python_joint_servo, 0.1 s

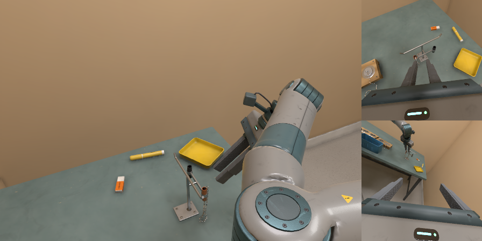R joints 57 29 -23 110 -82 78 -44, 592 -39 1176, 11 92 -37, 91 5 40, 128. L joints -14 90 15 135 -124 109 117, 408 612 999, 15 60 -78, 98 -21 3, 30. Torso joints 682. Camera -60 816 1493, 81 -19 -55, -25 -97 -5
right.servo_j([0.996, 0.500, -0.409, 1.917, -1.440, 1.364, -0.771])
right.gripper.move(0.128)
left.servo_j([-0.244, 1.566, 0.266, 2.349, -2.168, 1.906, 2.035])
left.gripper.move(0.030)
torso.move(0.682)

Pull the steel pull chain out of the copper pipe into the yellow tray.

left.servo_j([-0.343, 1.670, 0.227, 2.237, -2.028, 1.783, 2.246])
